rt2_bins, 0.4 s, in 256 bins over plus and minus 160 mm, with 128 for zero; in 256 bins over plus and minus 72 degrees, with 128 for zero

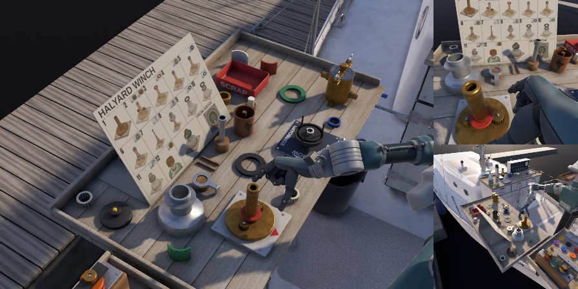R 507 -96 91, 11 58 -81, 99 -17 1, 64, tips 16 -6 124, 14 104 124, 6 43 74, -10 40 66, -21 39 59. Base. Camera 7 580 1094, 50 -49 -71, -69 -72 1

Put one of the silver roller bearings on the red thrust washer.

0 128 128 128 128 128 128 65 129 128 128 128 128 128 128 128 128 128 128 128 128 128 128 128 128 128
